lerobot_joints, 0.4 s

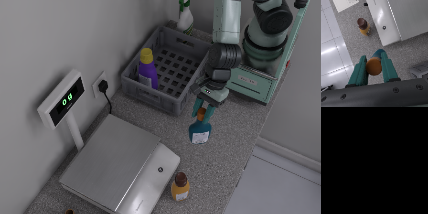R joints -36 28 60 120 -57 33 -125, 53 447 307, 8 39 -92, 98 -18 0, 30. Camera -171 1100 1334, 28 -50 -82, -88 -48 -1
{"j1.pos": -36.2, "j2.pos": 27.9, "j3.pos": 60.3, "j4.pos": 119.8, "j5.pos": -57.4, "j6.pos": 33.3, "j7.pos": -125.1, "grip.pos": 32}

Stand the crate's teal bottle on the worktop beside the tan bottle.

{"j1.pos": -50.3, "j2.pos": 41.3, "j3.pos": 46.8, "j4.pos": 113.4, "j5.pos": -74.1, "j6.pos": 28.6, "j7.pos": -117.4, "grip.pos": 0}
